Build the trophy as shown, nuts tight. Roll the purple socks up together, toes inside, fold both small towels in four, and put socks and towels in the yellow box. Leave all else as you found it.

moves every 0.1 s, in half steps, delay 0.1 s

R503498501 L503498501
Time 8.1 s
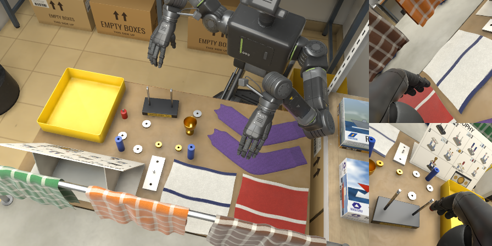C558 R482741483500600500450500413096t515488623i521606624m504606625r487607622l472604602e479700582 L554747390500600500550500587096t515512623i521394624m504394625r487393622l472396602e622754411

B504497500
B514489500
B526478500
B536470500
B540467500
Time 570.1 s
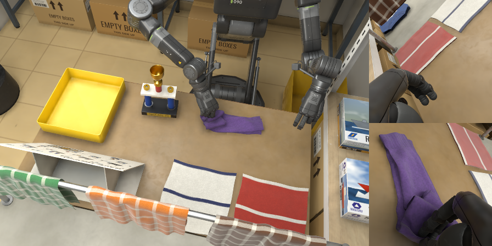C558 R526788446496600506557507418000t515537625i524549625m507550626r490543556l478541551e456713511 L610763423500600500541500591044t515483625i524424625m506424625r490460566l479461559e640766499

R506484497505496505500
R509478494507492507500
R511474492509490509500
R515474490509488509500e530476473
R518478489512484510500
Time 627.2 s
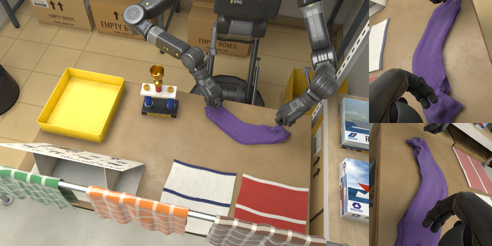C558 R530783456503600496569495428027t515526624i524567625m506568625r490540566l479539560e450731524 L603773429521598504596479519032t515477624i523430626m506430625r490459566l479461560e646754491

R500502502
R500510500
R500518500500500498500
R500522500
R500522500498500498500
R500522500
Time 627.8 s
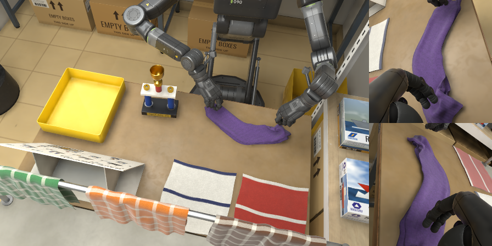C558 R530786456504600496569494428027t515526624i524567625m506568625r490540566l479539560e450732524 L603774429521598504596479519032t515477624i523430626m506430625r490459566l479461560e646754491

R500518500
R500514500
R502510502
R500506502
R500502502
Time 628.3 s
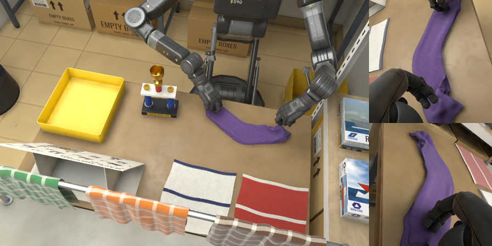C558 R530791456505600495569493428027t515526624i524567625m506568625r490540566l479539560e451735525 L603774429521598504596479519032t515477624i523430626m506430625r490459566l479461560e646754491

Ri500501500
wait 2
R502500500t500504500i500496500m500496500
R504500499
R504500497500500502500t500504500i500496500m500496500
R504500497t500503500i500496500m500496500
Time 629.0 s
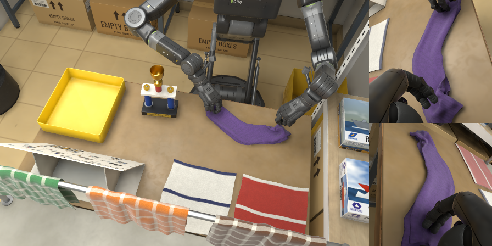C558 R530791455505600495569493428022t515528624i524565625m506565625r490540566l479539560e451735524 L603774429521598504596479519032t515477624i523430626m506430625r490459566l479461560e646754491

R504500499502500502500t500503500i500496500m500496500
R504500499t500503500i500496500m500496500
R504500499t500503500i500496500m500496500
R504500497t500503500i500496500m500496500
R504500497500500502500t500504500i500496500m500496500 L500496502
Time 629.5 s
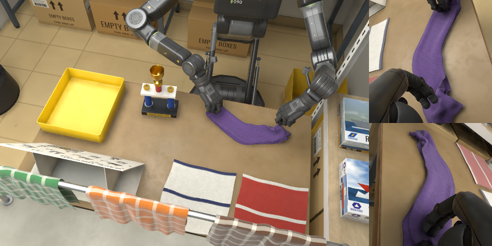C558 R531791454504600496569494428012t515533624i524559625m506560625r490540566l479539560e452735523 L603774429521598504596479519032t515477624i523430626m506430625r490459566l479461560e646754490

R502500500502500502500t500504500i500496500m500496500
R502500500t500504500i500496500m500496500
Rt500504500i500495500m500496500
Rt500504500i500495500m500495500
Rt500505500i500495500m500495500
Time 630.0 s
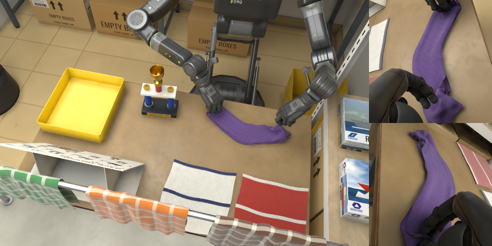C558 R532791454503600497569495428002t515537624i524553625m506555625r490540566l479539560e453735522 L603773429521598504596479519032t515477624i523430626m506430625r490459566l479461560e646754490

Rt500506500i500494499m500495500
Rt500507499m500494499
Rt500512496i498494498m500495497l500500499
Rt502525491i495489496m499489494r500500497l500500497
Rt503535483i493484492m498484490l501500497
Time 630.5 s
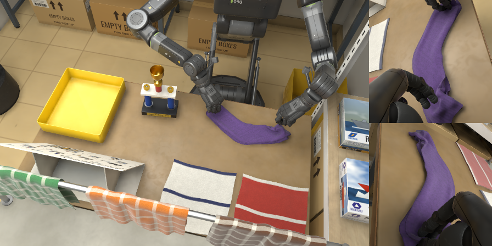C558 R532791454503600497569495428000t515537626i525550626m507551626r490540566l478539559e453735522 L603773429521598504596479519032t515477624i523430626m506430625r490459566l479461560e646754490

Rt504537481i494482491m497483490r500500497
Rr500500497l501501497
Rt505536482i493484492
R498500502500500502500r500500497l500500498
R498496502503500504500i494483492r500500497l500500498
